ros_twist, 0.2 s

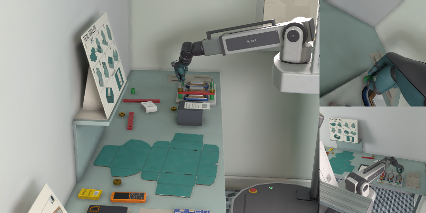R 613 -243 48, -16 -13 -98, 58 -82 2, 10, tips 16 34 122, 23 57 122, 6 61 123, -8 29 68, -17 31 60. Base. Camera 229 2392 941, 17 -91 -37, -98 -19 0

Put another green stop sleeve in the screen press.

twist: {linear: {x: -0.004, y: 0.002, z: -0.018}, angular: {x: 0.00, y: 0.00, z: 0.00}}
gripper: {position: 0.000}
thumb: {thumb_x: 0.001, thumb_y: -0.019, thumb_z: 0.007}
index: {index_x: 0.003, index_y: 0.007, index_z: 0.002}
middle: {middle_x: 0.000, middle_y: 0.019, middle_z: 0.007}
ring: {ring_x: 0.001, ring_y: 0.002, ring_z: 0.005}
little: {little_x: 0.000, little_y: 0.000, little_z: 0.000}
cmd_vel: {linear: {x: 0.000, y: 0.000}, angular: {z: 0.00}}
